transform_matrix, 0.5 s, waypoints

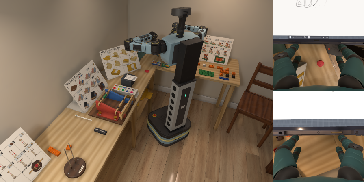R 464 -250 179, -8 23 -97, 96 29 -1, 100, tips 19 -58 131, 19 58 131, -19 58 131, -19 -58 131. L 380 21 178, 7 -23 -97, -96 -29 0, 100, tips 19 58 131, 19 -58 131, -19 -58 131, -19 58 131. Base. Camera -1197 1129 1212, 67 -38 -64, -48 -88 1
right matrix: -0.283 0.956 -0.080 0.464 0.929 0.294 0.226 -0.250 0.240 -0.010 -0.971 0.179; gripper: 0.100; thumb: 0.019 -0.058 0.131; index: 0.019 0.058 0.131; middle: -0.019 0.058 0.131; ring: -0.019 -0.058 0.131
left matrix: 0.284 -0.957 0.065 0.380 -0.929 -0.291 -0.228 0.021 0.237 0.004 -0.972 0.178; gripper: 0.100; thumb: 0.019 0.058 0.131; index: 0.019 -0.058 0.131; middle: -0.019 -0.058 0.131; ring: -0.019 0.058 0.131
base: 0.000 0.000 0.000

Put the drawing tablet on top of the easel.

right matrix: -0.292 0.953 -0.081 0.460 0.921 0.304 0.245 -0.239 0.258 -0.003 -0.966 0.180; gripper: 0.085; thumb: 0.025 -0.057 0.132; index: 0.019 0.056 0.132
left matrix: 0.287 -0.955 0.073 0.382 -0.922 -0.296 -0.251 0.012 0.261 0.004 -0.965 0.181; gripper: 0.103; thumb: 0.025 0.059 0.131; index: 0.019 -0.060 0.130
base: -0.016 0.013 0.042
